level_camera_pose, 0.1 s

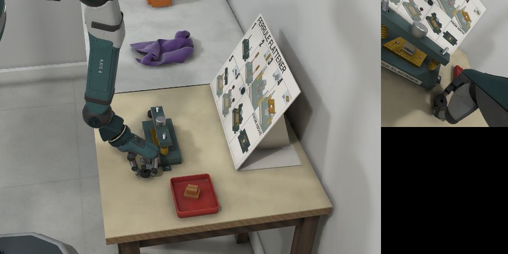R -105 1113 1152, 0 100 0, 100 0 -10, 14, tips 16 26 124, 15 66 125, 7 44 67. Base. Camera 1129, 1 64 77, 100 -2 0
R474778538500600500600500490014t500500500i500500500m500500500 B500500500

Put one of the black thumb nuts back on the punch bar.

R474778538500600500600500490000t501517495i503482495m500500497
